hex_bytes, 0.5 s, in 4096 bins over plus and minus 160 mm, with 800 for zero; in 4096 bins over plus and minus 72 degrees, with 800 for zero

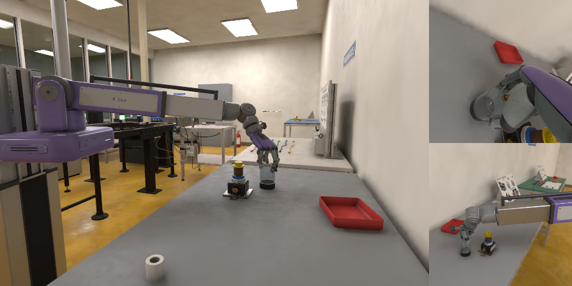R 201 227 926, 0 100 0, 56 0 -83, 50, tips 15 13 122, 25 78 123, 6 79 123, -8 29 64, -18 31 57. Base. Camera 312, 0 14 99, 100 1 0

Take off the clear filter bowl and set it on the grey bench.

7FF7FC86380080080071F7F06B584C81D8B580B7FC8B48277F87FE8157ED7FE805800800800
